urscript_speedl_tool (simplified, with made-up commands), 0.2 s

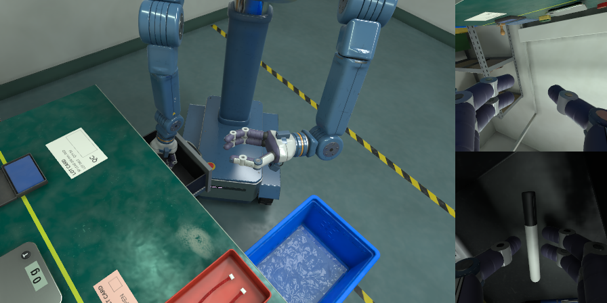R -165 948 657, -20 97 -11, 93 22 30, 23, tips 0 -21 145, 12 21 146, -12 19 146. L 65 560 444, -98 -3 -20, 21 -20 -96, 40, tips 0 29 146, 12 -28 147, -12 -28 147. Camera 1461, 7 78 62, 100 -9 0

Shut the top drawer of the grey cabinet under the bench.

right: speedl(in_tool([-0.006, -0.041, -0.180, 0.01, -0.01, -0.04]), a=5)
right: rq_move(202)
right: set_thumb([0.000, 0.000, 0.000])
right: set_index([0.000, 0.000, 0.000])
right: set_middle([0.000, 0.005, 0.002])
left: speedl(in_tool([0.000, 0.000, 0.000, 0.00, 0.00, 0.00]), a=5)
left: rq_move(173)
left: set_thumb([0.000, 0.000, 0.000])
left: set_index([0.000, 0.000, 0.000])
left: set_middle([0.000, 0.000, 0.000])
